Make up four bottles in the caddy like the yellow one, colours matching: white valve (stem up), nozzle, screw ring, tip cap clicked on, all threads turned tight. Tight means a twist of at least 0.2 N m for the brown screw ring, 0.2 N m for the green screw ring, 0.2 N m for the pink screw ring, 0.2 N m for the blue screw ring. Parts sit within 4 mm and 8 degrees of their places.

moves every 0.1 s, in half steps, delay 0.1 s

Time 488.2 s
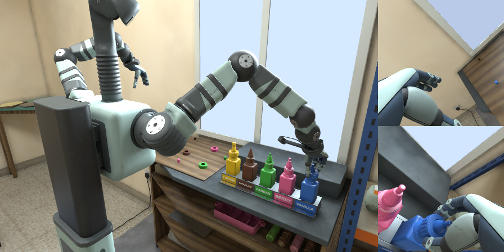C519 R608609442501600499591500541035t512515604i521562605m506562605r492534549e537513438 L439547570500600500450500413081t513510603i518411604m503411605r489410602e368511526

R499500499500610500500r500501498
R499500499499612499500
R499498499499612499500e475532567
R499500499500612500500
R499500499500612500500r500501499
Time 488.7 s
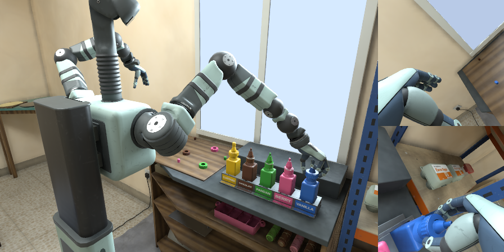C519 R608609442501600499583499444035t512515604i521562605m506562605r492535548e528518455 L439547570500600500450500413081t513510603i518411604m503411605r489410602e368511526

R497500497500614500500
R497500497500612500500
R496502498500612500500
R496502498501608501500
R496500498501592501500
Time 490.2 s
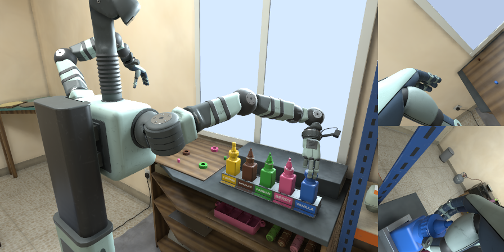C519 R608610442500600499460500408036t513514604i520563605m505563605r492536547e546545450 L439547570500600500450500413081t513510603i518411604m503411605r489410602e368511526

R499498499500498500500i500501500m500501500
R499498496500474500500t500500499m500501500
R499496496500444500500t500498500i500503500m500503500
R497494497500416500500t500494500i500507500m500507500r500499502
R497496497500398500500r500499504
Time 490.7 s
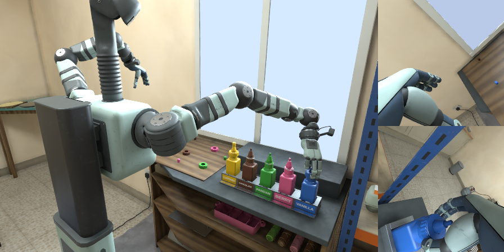C519 R608609441500600499486499401042t512511604i521566605m506566606r492536547e543540453 L440547570500600500450500413081t513510603i518411604m503411605r489410602e368511526

R499496499501390499500t500497500i499504500r500499504e444422519
R499498499501388499500r500499505
R500500497501390499500t500501500r500499505
R501500499500390500500
R503500500500388500500
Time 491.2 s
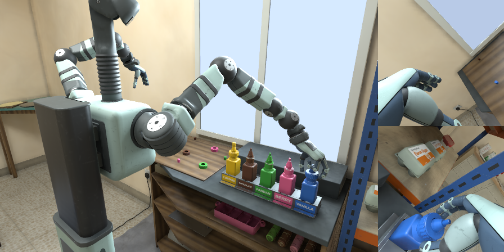C519 R608609442500600499584499445050t512508604i520571605m506571605r492533554e528517455 L439547570500600500450500413081t513510603i518411604m503411605r489410602e368511526

R501500499500388500500
R501500499501388499500e533482439
R501500499501388499500
R501500499501388501500
R503500500501388501500
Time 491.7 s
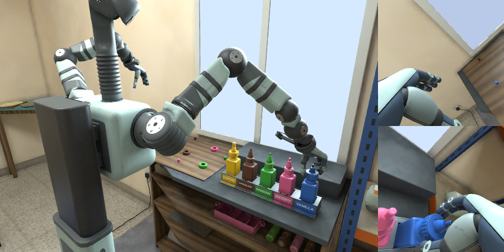C519 R608609442500600499590500544050t512508604i520571605m506571605r492534555e537513438 L439547570500600500450500413081t513510603i518411604m503411605r489410602e368511526

R501500499500386500500
R499500499500390500500
R499500499500406500500
R496500498500426500500
R496500498500458500500
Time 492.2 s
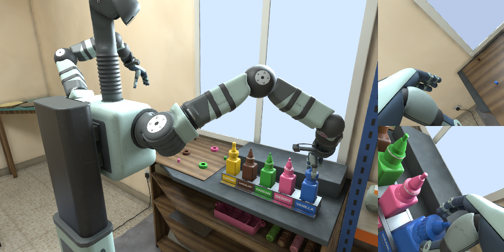C519 R609609443501600499522501598050t512508604i520571605m506571605r492534555e551527419 L440547570500600500450500413081t513510603i518411604m503411605r489410602e368511526

hold
hold
hold
Rt500503500i500498500m499498500
Rt500506500i500495500m499495500
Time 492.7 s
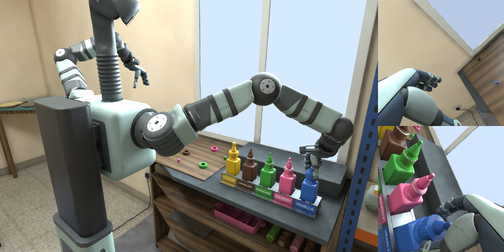C519 R608609443501600499516501599049t512509604i520570605m506571605r492534555e552529417 L440547570500600500450500413081t513510603i518411604m503411605r489410602e368511526

Rm500495500
Rt500505500i500495500m500495500
Rt500504500i500495500m500495500
Rt500504500i500495500m500494500
Rt500499500i500498500m500500499
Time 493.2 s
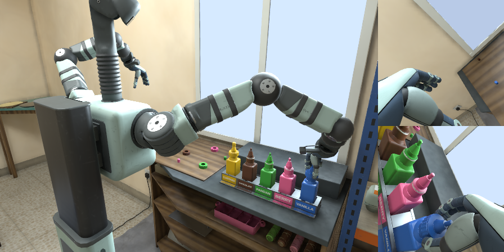C519 R608609443501600499516501599037t512513604i520563605m505564606r492534555e552529417 L440547570500600500450500413081t513510603i518411604m503411605r489410602e368511526

Rt501508499i500497499m500497498
Rt501517497i499494499m500493498r500500498
Rt502523495i499491498m500490497
R497496500501504501500r500500497
R499498501501528501500t501521495i499489498m500488497
R500500500501556499500r500500498
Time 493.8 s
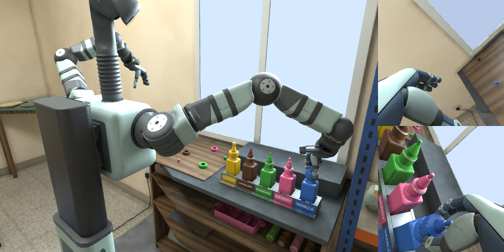C519 R608609443500600500520500598035t513516604i520563605m505564605r492534552e551527418 L440547570500600500450500413081t513510603i518411604m503411605r489410602e368511526

R499498499501582499500r500500498
R497498497500602500500e448444576
R497498497497610500500t503522495r500500498
R499500499497610500500
R499498499499610499500
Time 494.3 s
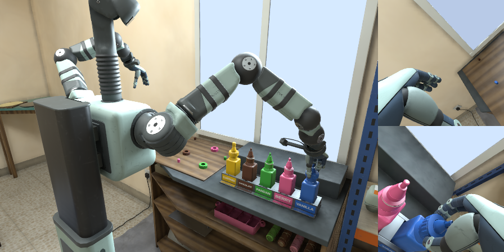C519 R608609442500600499587500550035t512515604i520562605m506563605r492534550e537514438 L440547570500600500450500413081t513510603i518411604m503411605r489410602e368511526

R499498496500612500500m499489497r500501498
R497498497500612500500
R499500499499612499500
R499500499499612499500
R499500499500612500500r500501499
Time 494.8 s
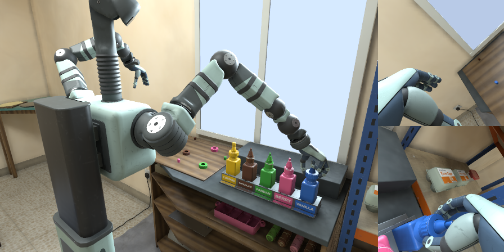C519 R608609442500600499588499452035t512515604i520562605m505563605r492535547e529518455 L439547570500600500450500413081t513510603i518411604m503411605r489410602e368511526

R499500499500612500500
R497500497500612500500
R497500497500612500500
R496502498500608500500
R496500498501594501500
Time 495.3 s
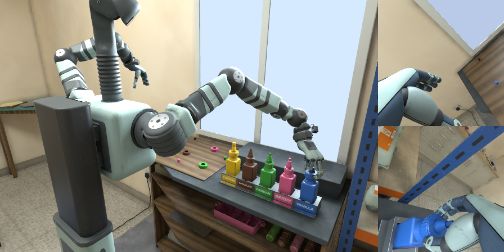C519 R608610442501600499514499401035t512515604i520562605m505563605r492535547e537531455 L439547570500600500450500413081t513510603i518411604m503411605r489410602e368511526

R496500498501572501500
R494500497500540503500
hold
R496498498
hold
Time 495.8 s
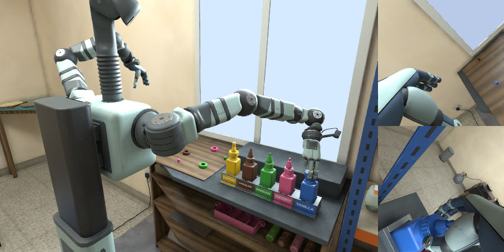C519 R608610442500600499460500408035t512515604i520562605m505563605r492535547e546546450 L440547570500600500450500413081t513510603i518411604m503411605r489410602e368511526

R499498499500500500500
hold
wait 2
R496498498t502512498i499494499m500494499
R496498498500502500500t500501500i500499500m500499500
R496498498500504500500t500499500i500501500m500501500
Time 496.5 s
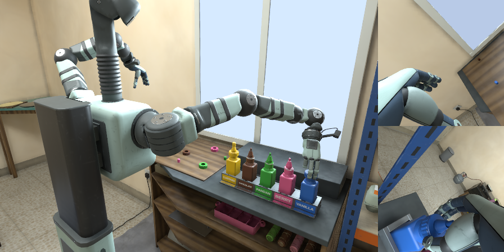C519 R608610442500600500460500408035t512515604i520562605m505564605r492535547e546546450 L440547570500600500450500413081t513510603i518411604m503411605r489410602e368511526

R497498497500500500500
R497498497500474500500t500500499i500501500m500501500
R499496499500444500500t500499500i500501500m500501500
R499494499501416499500t500496500i500505500m500504500
R497496497501398499500t500493500i500507500m500506500r500499504
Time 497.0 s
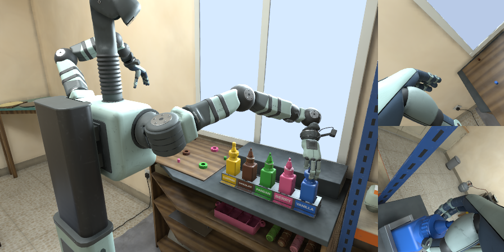C519 R608610442500600499486499401040t512512604i521564605m505566606r492535547e540535454 L440547570500600500450500413081t513510603i518411604m503411605r489410602e368511526

R499498499499390499500t500496500r500499505e443422520
R500498497499388499500m500502500r500500506
R501500499500388500500r500499505
R501500499503390500500i499500500
R501500499503388500500r500499502
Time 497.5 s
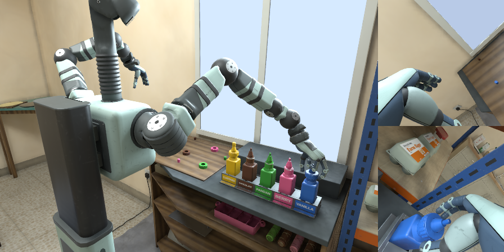C519 R608609442500600499571499429051t512508604i521571605m505571606r492534553e529520456 L439547570500600500450500413081t513510603i518411604m503411605r489410602e368511526

R501500499501388499500e513474455
R501500499501388499500r500500501
R501500499500388500500
R503500500500388500500
R503500500501388499500
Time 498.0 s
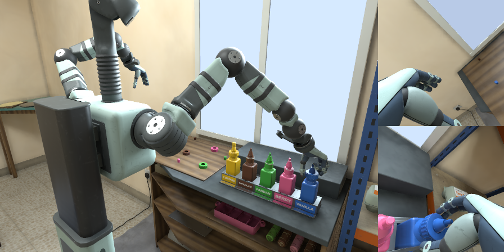C519 R608609442500600499594500534050t512508604i520571605m505571606r492533555e537513437 L439547570500600500450500413081t513510603i518411604m503411605r489410602e368511526

R500500500503386500500
R499500499501390501500
R499500499500406500500
R499500499500426500500
R496500498500458500500
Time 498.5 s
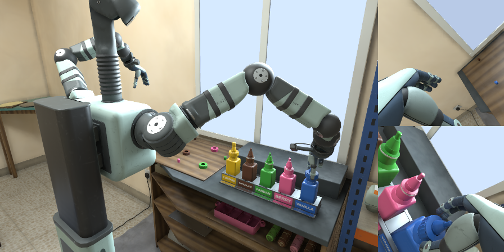C519 R609610443500600500528500596050t512508604i520571605m505571606r492534555e551527418 L440547570500600500450500413081t513510603i518411604m503411605r489410602e368511526

hold
R496496498
hold
R499498499500500500500t501502500i500498500m500498500
Rt501505500i500495500m500495500
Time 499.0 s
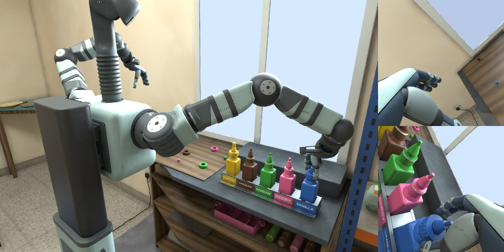C519 R608609443500600500516500599050t512508604i520571605m505571606r492534555e552529416 L440547570500600500450500413081t513510603i518411604m503411605r489410602e368511526

Rt500505500m500495500
R497498500t500505500i500495500m500495500
Rt500504500i500495500m500495500
Rt500504500i500495500m500494500
Rt500499500i501500500m500497500
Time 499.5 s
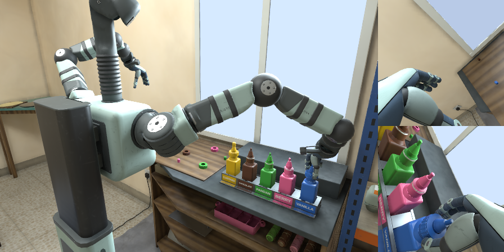C519 R608610443500600500516500599038t513513604i520564605m505564606r492534555e552529416 L440547570500600500450500413081t513510603i518411604m503411605r489410602e368511526

Rt501508499i500497499m500497498r500500499
Rt501517497i499494499m500494498r500500498
Rt502523495i499490498m500491497r500500497
R497498500500504500500t501521495
R497500500500528500500t501522495i499488498m500488497r500500498
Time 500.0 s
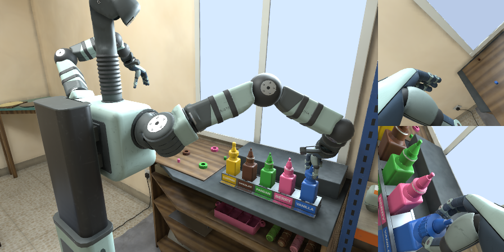C519 R608610443500600500516500599035t513515604i520563605m505562605r492534553e552529416 L440547570500600500450500413081t513510603i518411604m503411605r489410602e368511526

R499500499500556500500t501521495r500500498
R499500499499582499500r500500498e459444565
R499500499499602499500
R497500497499610499500r500500498
R497500497500610500500
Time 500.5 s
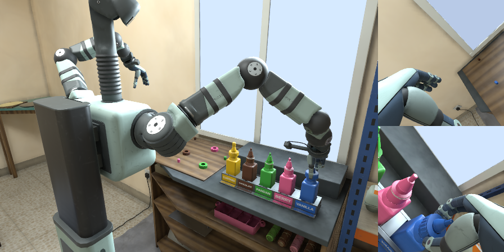C519 R609610442500600500575500566035t512515604i520562605m505562605r492534550e540515433 L439547570500600500450500413081t513510603i518411604m503411605r489410602e368511526

R497500497500610500500
R499500499500612500500t503522495r500501498
R499500499499612501500
R499500499499612501500
R499500499499612499500
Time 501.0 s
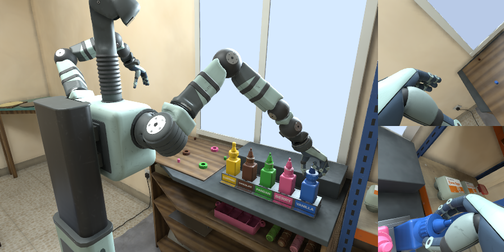C519 R608610442500600499596500472035t512515604i520562605m505562606r492535548e529516452 L439547570500600500450500413081t513510603i518411604m503411605r489410602e368511526

R497500497499614499500t503522495r500501499
R497500497500612500500
R497500497500612500500
R497500497500612500500
R496500498500608500500
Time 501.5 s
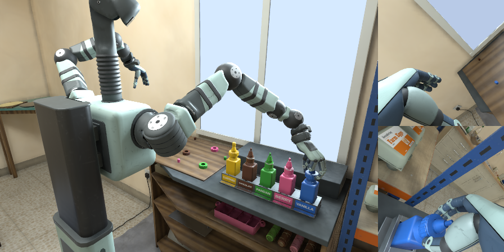C519 R608610442501600499524499403035t513515604i520562605m505562606r492536547e537531455 L439547570500600500450500413081t513510603i518411604m503411605r489410602e368511526

R494500500501592501500
R496500498501572501500
R496500498501540501500
R496498498500514500500
hold
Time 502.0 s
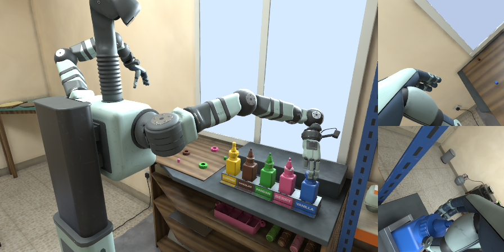C519 R608610442501600499460500408035t513515604i520562605m505562606r492536547e546547451 L440547570500600500450500413081t513510603i518411604m503411605r489410602e368511526

hold
hold
Rt502517497i499492499m500492498r500501500
R497500497501502501500t501506499i500497499m500497499r500501500
Rt500499500i500501500m500501500r500499500
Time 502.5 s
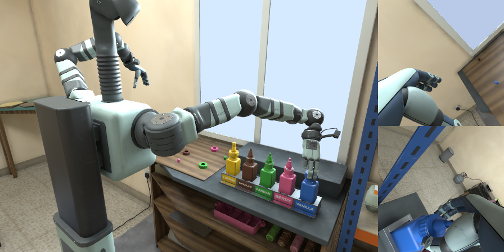C519 R608610442500600499460500409036t513514604i521563605m505562606r492536547e546547450 L440547570500600500450500413081t513510603i518411604m503411605r489410602e368511526

R499498499500498500500r500499500
R499496499500474500500i500501500m500501500
R497496497500446500500t500499500i500501500m500501500
R497496497500418500500t500498500i500503500m500503500
R497496497499398499500t500494500i500506500m500507500r500499503e444408522
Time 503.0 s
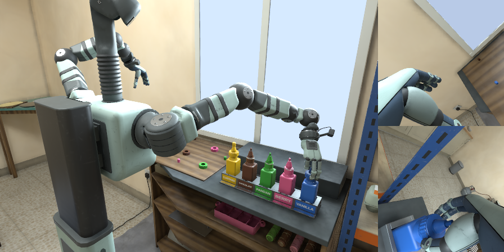C519 R608610441500600499495499400041t513511605i521565605m505565606r492535547e540536454 L440547570500600500450500413081t513510603i518411604m503411605r489410602e368511526

R499496499501390499500r500499504
R500498497501388499500t500498500i499504500r500498505
R501500499500388500500r500499505e462448500
R501500499500388500500r500500504
R501500499500388500500r500501503
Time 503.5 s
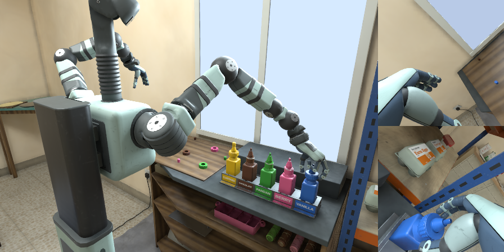C519 R608609442500600499578499437050t513508605i520571605m505570606r492533553e530520455 L439547570500600500450500413081t513510603i518411604m503411605r489410602e368511526

R501500499501390499500
R501500499503388500500r500500501
R501500499501388501500
R501500499500388500500e555512419
R503500500501388499500
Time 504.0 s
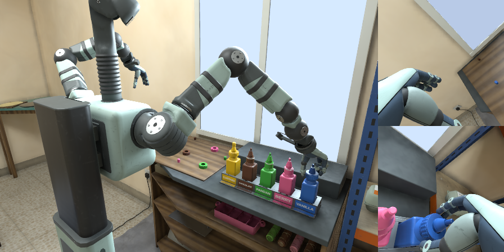C519 R608610442500600499590500543050t513508605i520571605m505571606r492534555e537513437 L439547570500600500450500413081t513510603i518411604m503411605r489410602e368511526

R501500501501386501500
R500500500501388501500
R497500497500404500500
R496500498500428500500
R496498498500460500500
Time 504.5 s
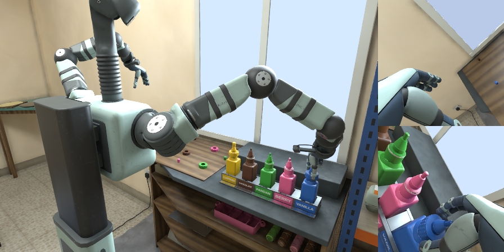C519 R609610443500600500522500598050t513508605i520571605m505571606r492534555e551527418 L440547570500600500450500413081t513510603i518411604m503411605r489410602e368511526

R496498498500486500500
hold
hold
Rt500502500i500498500m500498500
Rt500505500i500495500m500495500
Rm500495500
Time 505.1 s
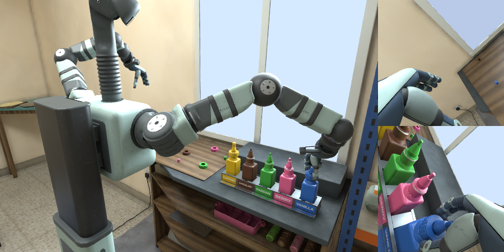C519 R608610443500600500516500599048t513509605i520570605m505570606r492534555e552529417 L440547570500600500450500413081t513510603i518411604m503411605r489410602e368511526

Rt500505500i500495500m500494500
Rt500504500i500495500m500494500
Rt500504500i500495500m500494500
Rt500499500i500495500m500500499
Rt500501500i500499500m500498499
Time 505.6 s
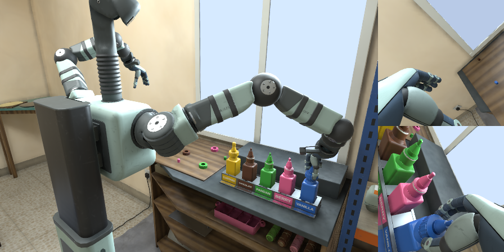C519 R608610443500600500516500599038t513512605i520562606m505563606r492534555e552529417 L440547570500600500450500413081t513510603i518411604m503411605r489410602e368511526

Rt500515498i500494499m500492498r500500499
Rt502528493i499489497m500486496r500500497
R499498499500504500500
R499500499501528499500t502527492i498487497m499485495
R497500500501556499500t502527492r500500498
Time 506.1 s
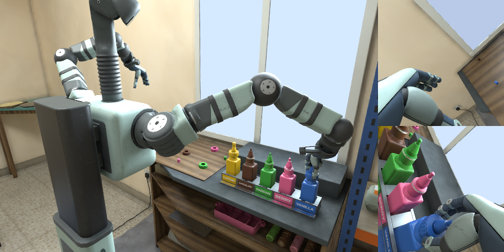C519 R609610443500600500520500598034t513515604i520561605m505562605r492534553e552529417 L440547570500600500450500413081t513510603i518411604m503411605r489410602e368511526

R497500500500584500500t502529491i498485496m500484494r500500498
R499500499500602500500t503532490i498484496m500482494r500500498
R499500496499610499500t503534488i498483495m500481493r500500498
R499500496499610499500t504535487i498482495r500500498
R499500496500610500500r500501498e444488593
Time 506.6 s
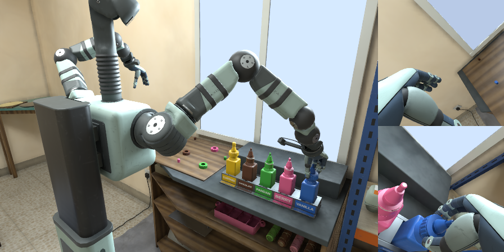C519 R608610442501600500587500550034t513515604i520561605m505561605r492534550e541515432 L439547570500600500450500413081t513510603i518411604m503411605r489410602e368511526

R497500497500612500500r500501498
R499500499499612501500
R499500499500612500500
R499500496500612500500r500501499
R499500496500612500500
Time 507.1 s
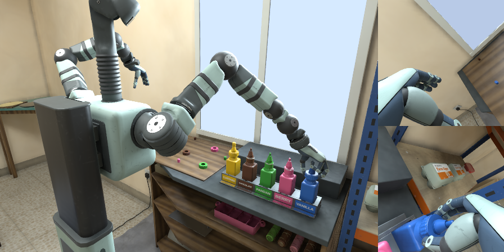C519 R608610442501600499588499453034t513515604i520561605m505562605r492535548e529516452 L439547570500600500450500413081t513510603i518411604m503411605r489410602e368511526

R499502499500612500500
R499502499500612500500
R496500498500612500500
R494500497501608501500
R496500498501594501500
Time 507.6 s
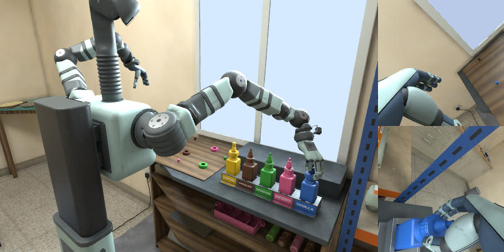C519 R608610442501600499494499400034t513515604i520561605m505562605r492536547e540536454 L440547570500600500450500413081t513510603i518411604m503411605r489410602e368511526

R496500498501572501500
R496500498499540501500
hold
hold
hold
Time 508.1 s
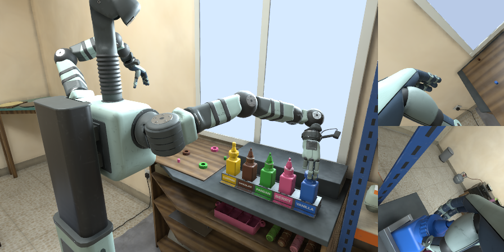C519 R608611442501600499460499408034t513515604i520561605m505562605r492536547e546547451 L439547570500600500450500413081t513510603i518411604m503411605r489410602e368511526

R497500497501500501500t502527492i498486497m500485495
R497500497503502500500t501510499i499495500m500495499
Rt500499500i500501500m500501500
R497500497500498500500
R499498499500474500500m500501500
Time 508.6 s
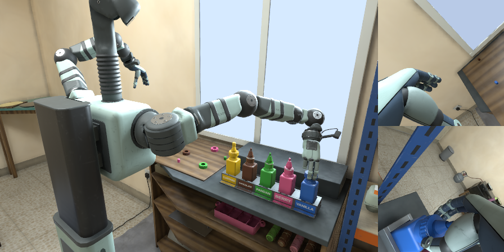C519 R608611442501600500460500409038t513512605i520562605m505563606r492536547e546547450 L439547570500600500450500413081t513510603i518411604m503411605r489410602e368511526

R499496499500446500500t500500499i500501500m500501500
R497496497500418500500t500498500i500503500m500503500
R497496497499398499500t499495500i500507500m500506500r500499502
R499496499499388499500t499493500i500509500m500507500r500499504e444416516
R499498499500388500500t499497500i500505500m500504500r500499504
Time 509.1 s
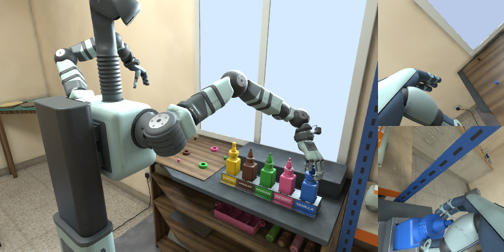C519 R608610442500600499536499407049t513508604i520569606m505569606r492535549e535526455 L439547570500600500450500413081t513510603i518411604m503411605r489410602e368511526

R500500497500390500500r500499505
R503500497501388499500t500501500r500499505
R504500499501388499500t500501500
R501500499500390500500t500501500e513474455
R501500499500388500500
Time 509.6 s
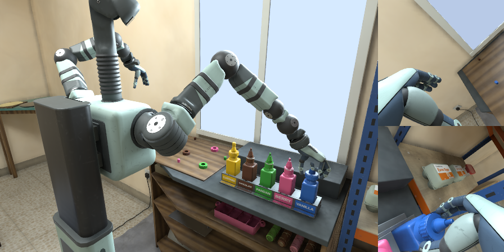C519 R608610442500600499599499483051t513507604i520571605m505570606r492534555e530514449 L439547570500600500450500413081t513510603i518411604m503411605r489410602e368511526

R501498499501388501500
R500500500503388500500
R501500501501388499500
R503500500500386500500
R500500500500388500500
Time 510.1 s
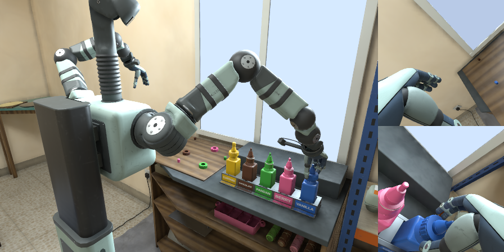C519 R609610443501600499565500576050t513508604i520571605m505570606r492534555e544517427 L440547570500600500450500413081t513510603i518411604m503411605r489410602e368511526

R496500498500406500500
R496500498500428500500
R496498498500458500500
hold
hold
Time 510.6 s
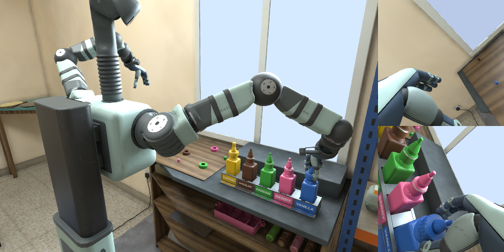C519 R609610443501600500516500599050t513508604i520571605m505570606r492534555e552529416 L440547570500600500450500413081t513510603i518411604m503411605r489410602e368511526

hold
Rt500502500i499498500m500498500
Rt500506500i499495500m500495500
Ri500495500m500494500
Rt500505500i500495500m500494500
Rt500504500i500495500m500494500
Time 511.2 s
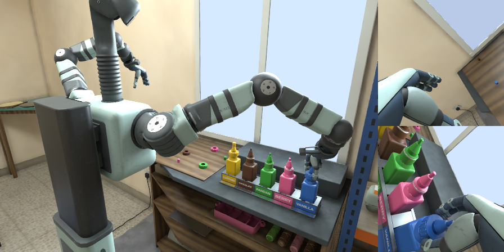C519 R608610443501600500516500599041t513512604i520566606m505565606r492534555e552529416 L440547570500600500450500413081t513510603i518411604m503411605r489410602e368511526

Rt500499500i500495500m500497500
Ri500495500m500500499
Rt500507499i500497499m500496498
Rt502523496i499492498m500489497r500500498
Rt502528493i499490497m500487496
